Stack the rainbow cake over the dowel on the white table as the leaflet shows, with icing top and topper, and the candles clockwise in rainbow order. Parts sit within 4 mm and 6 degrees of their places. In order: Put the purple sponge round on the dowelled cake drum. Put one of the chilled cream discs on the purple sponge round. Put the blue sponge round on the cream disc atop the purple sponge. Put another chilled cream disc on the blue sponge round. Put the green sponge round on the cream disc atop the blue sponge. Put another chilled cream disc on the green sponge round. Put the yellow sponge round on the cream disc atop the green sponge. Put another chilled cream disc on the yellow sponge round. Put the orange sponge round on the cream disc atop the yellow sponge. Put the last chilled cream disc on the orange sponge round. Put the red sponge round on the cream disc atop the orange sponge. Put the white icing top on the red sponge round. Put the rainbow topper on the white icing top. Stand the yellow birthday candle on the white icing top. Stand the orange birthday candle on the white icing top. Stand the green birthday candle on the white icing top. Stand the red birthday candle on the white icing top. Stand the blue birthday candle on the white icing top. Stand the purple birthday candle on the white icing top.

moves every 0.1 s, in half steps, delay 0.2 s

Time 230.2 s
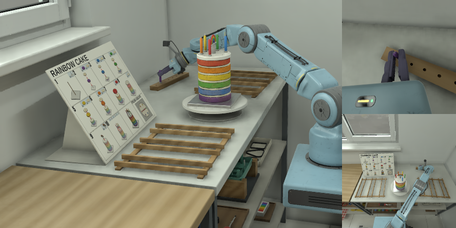C518 R482628770414550501501500600008e571584704

R501468498
R505456485501500498500
R513440471502498494500
R521422454505498493500
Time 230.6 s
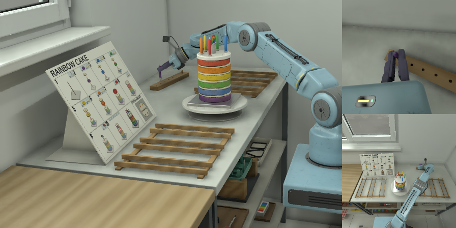C518 R482621769414551502501499600008e571579701

R527412444505498493500
R533408431502498494500e537404439
R538410424502498494500e544404433
R541410421
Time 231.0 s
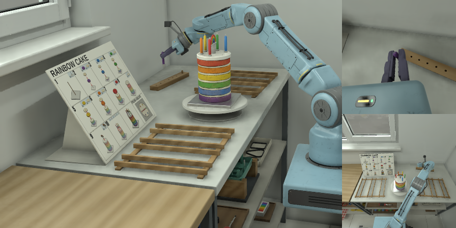C518 R489600755416555502500497600008e577560690

R542410420503498499500
R545418423503500499500
R548418420504500501500
R552418417505500504500
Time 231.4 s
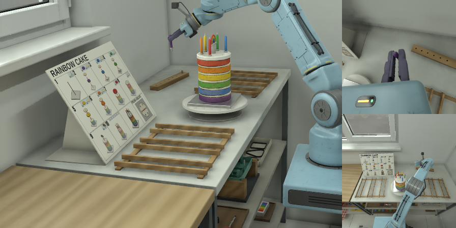C518 R497584740417555503500495600008e587541673

R552424421505502504500
R553424417505502504500
R557428414506502506500
R560434411505502508500
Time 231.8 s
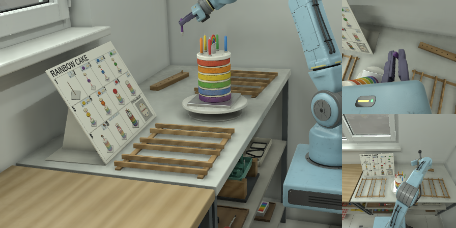C518 R511564719415552507502490599008e600529653

R561442407505500508500
R562458405504500508500
R564474400500498506500
R560494398497496503500
